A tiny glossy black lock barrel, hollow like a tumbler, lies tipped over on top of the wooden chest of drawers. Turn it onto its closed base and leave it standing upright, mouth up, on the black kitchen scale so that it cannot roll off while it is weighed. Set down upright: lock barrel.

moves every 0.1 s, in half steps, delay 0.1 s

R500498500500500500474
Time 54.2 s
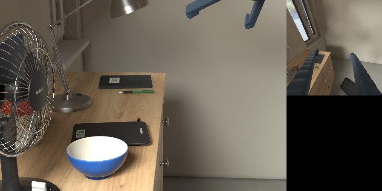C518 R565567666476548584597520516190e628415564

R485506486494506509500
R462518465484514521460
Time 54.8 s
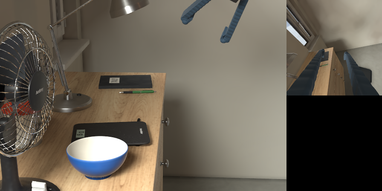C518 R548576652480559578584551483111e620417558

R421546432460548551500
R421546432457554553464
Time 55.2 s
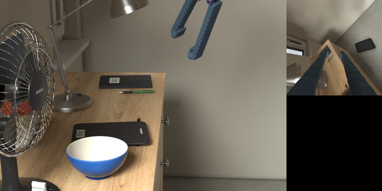C518 R531586637485573567543566438059e611422555

R433546441461562548500
R436546444464566544500
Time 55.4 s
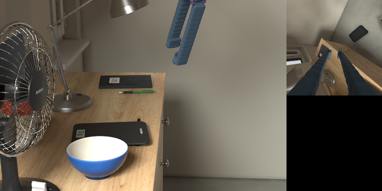C518 R523592630487579560513561422031e607426555

R439546447465568540500
R443548450463570538500
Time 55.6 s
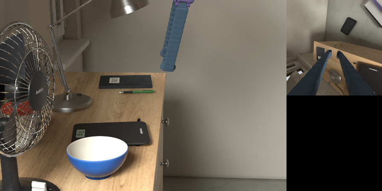C518 R516597624490584553483551416031e601430556

R446548453464572536500
R450548456467574533500
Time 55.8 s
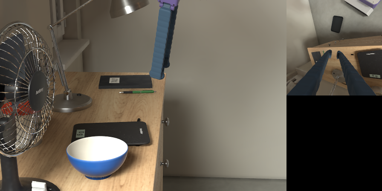C518 R510603618492589545453537420031e596434557

R455548459468576529500
R458550464469578525500
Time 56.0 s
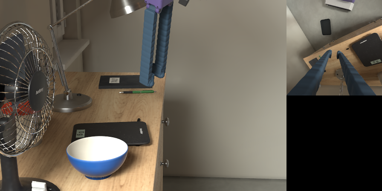C518 R504609613495593537428522434031e591439559

R463552469470578521500
R468554471471580517500
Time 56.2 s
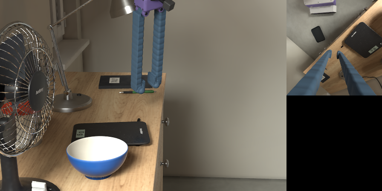C518 R500615609498596528410510458031e585445563

R479554478474576514500
R487552488477570510500
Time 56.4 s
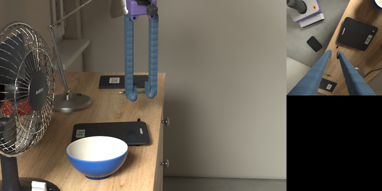C518 R497621606500598520401503486031e581451566

R495536497484548506500
R500514500491522504500
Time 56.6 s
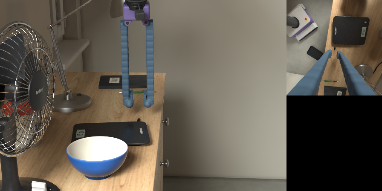C518 R496626606502599513400501506031e578456570

hold
hold
